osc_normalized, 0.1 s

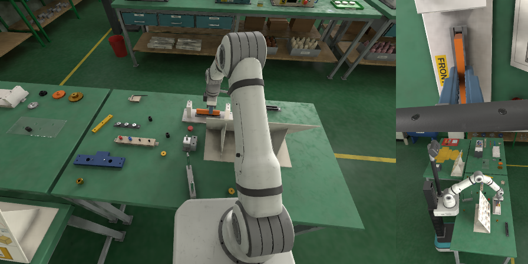R 664 52 61, 0 0 -100, -99 14 0, 8. Base. Head -2 53. Camera -2 147 764, 60 -2 -80, -4 -100 0

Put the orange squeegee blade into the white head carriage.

[0.000, 0.000, -0.007, 0.000, 0.000, 0.000, 1.00, 0.000, 0.000, 0.000, 0.000, 0.000]
